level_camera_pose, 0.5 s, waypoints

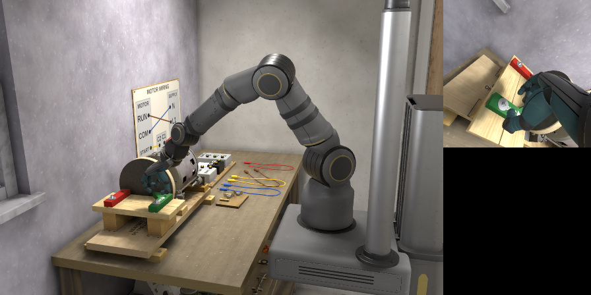R -203 447 1166, 1 100 1, -88 1 47, 20, tips 13 16 91, 14 62 92, 5 37 62. Base. Camera 612, -1 26 97, 100 2 0
R449612542501600501412501547020t500500500i500500500m500500500 B500500500

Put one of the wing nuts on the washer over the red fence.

R449612542501600501412501547081t500474512i504524513m499551543
